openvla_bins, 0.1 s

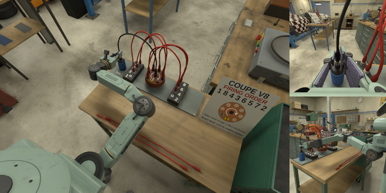R -178 -291 962, 42 -63 65, 90 37 -22, 14. Base. Camera 851, -1 -51 -86

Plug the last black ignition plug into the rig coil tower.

128 129 130 128 128 128 0 128 128 128
